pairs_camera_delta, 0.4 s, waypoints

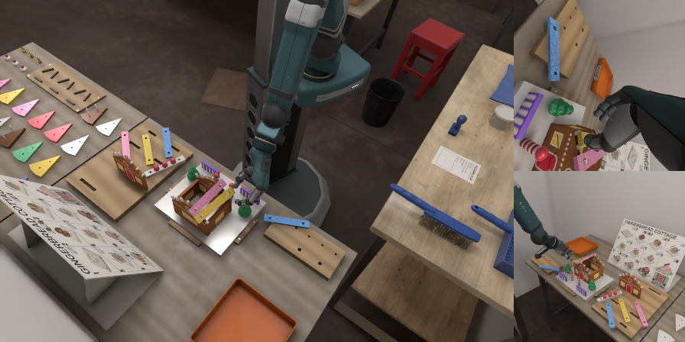R -47 61 964, -68 54 50, 28 82 -50, 36, tips 15 20 124, 21 71 125, 5 72 126. Base. Camera 941, 7 -61 -79

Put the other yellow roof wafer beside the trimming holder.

position x=-11 y=+3 z=-4 rotation rx=+17.4 ry=+2.4 rz=-4.7 grip=-14 thumb thumb_x=+1 thumb_y=+8 thumb_z=-1 index index_x=-1 index_y=-5 index_z=-1 middle middle_x=+0 middle_y=-4 middle_z=-1 | base forward=+0 left=+0 turn_left=+0.0
